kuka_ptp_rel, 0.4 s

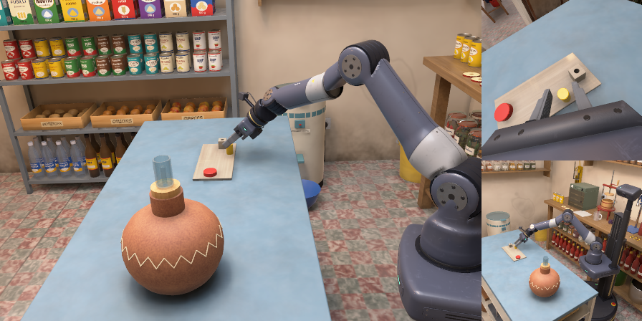R joints 32 55 58 -136 -30 -59, 714 -319 855, 74 -5 -67, -7 -100 0, 41. Torso joints 376. Base. Camera 266 938 1426, 28 -86 -44, -96 -29 -5

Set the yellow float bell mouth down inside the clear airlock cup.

GRIP(10.4)
